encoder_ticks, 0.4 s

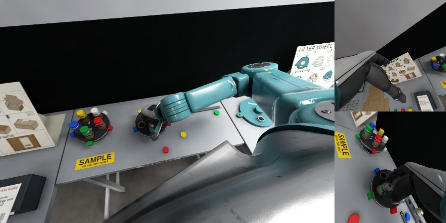R joints 60 48 -85 135 25 -80 75, 375 -128 118, 0 1 -100, 97 24 0, 24, tips 15 26 124, 24 65 126, 7 65 125. L joints 108 58 -49 97 80 -112 33, 446 351 528, 0 0 -100, -100 0 0, 96, tips 15 12 123, 21 -106 124, 4 -106 125. Torso joints 392. Base. Head -31 54. Camera 105 -38 589, 50 -31 -81, -52 -85 0
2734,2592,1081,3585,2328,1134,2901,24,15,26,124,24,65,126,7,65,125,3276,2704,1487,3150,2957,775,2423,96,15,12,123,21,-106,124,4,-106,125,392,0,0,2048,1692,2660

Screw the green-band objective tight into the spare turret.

2698,2517,1107,3589,2282,943,3047,27,14,25,124,25,66,126,6,68,126,3277,2704,1487,3152,2957,774,2424,96,15,12,123,21,-106,124,4,-106,125,392,0,0,2048,1694,2660
